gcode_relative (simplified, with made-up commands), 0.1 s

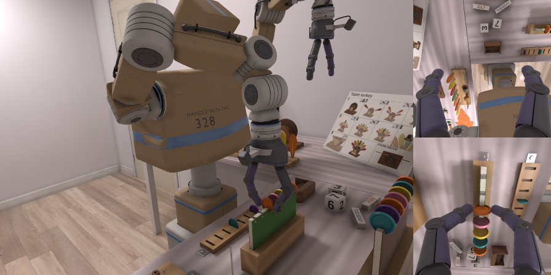R 419 -197 135, 0 0 -100, -100 0 0, 29, tips 0 -24 146, 0 22 147. L 371 173 384, 0 0 -100, 0 -100 0, 126, tips 0 75 146, 0 -74 147. Base. Camera 718 -642 424, -71 66 -25, 70 71 -8

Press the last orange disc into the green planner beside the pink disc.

T1 G91 G1 X0.3 Y-0.6 Z1.8 A0.0 B0.0 C0.0 S13.2
